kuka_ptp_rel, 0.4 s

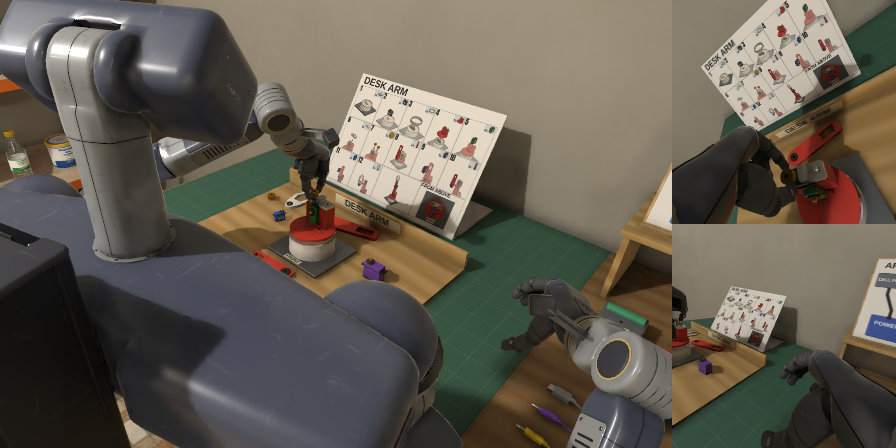R joints 107 51 -57 118 97 -76 6, 382 -329 151, 29 53 -80, 94 -3 33, 68, tips 15 5 124, 24 89 125, 6 88 125, -10 40 66, -22 39 59. L joints 28 85 -64 85 55 -90 43, 587 114 144, -1 2 -100, -100 8 1, 6, tips 15 -33 124, 16 -66 125, 7 -43 68, -10 -40 61, -22 -40 55. Torso joints 462. Base. Camera -221 -310 657, 76 35 -55, 43 -90 3

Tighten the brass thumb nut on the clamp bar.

R: PTP_REL {A1 -0.01, A2 0.06, A3 0.05, A4 0.06, A5 0.02, A6 0.00, A7 0.09}
R: GRIP(68.2)
L: PTP_REL {A1 1.70, A2 -0.77, A3 1.16, A4 -0.10, A5 3.39, A6 3.21, A7 -8.40}
L: GRIP(0.0)
L: SET_thumb({thumb_x 0.9, thumb_y -12.5, thumb_z -5.1})
L: SET_index({index_x 1.6, index_y 12.9, index_z -4.3})
L: SET_middle({middle_x 0.0, middle_y 0.3, middle_z -5.1})
L: SET_ring({ring_x 0.1, ring_y -0.9, ring_z -6.2})
L: SET_little({little_x 0.3, little_y -1.2, little_z -4.5})
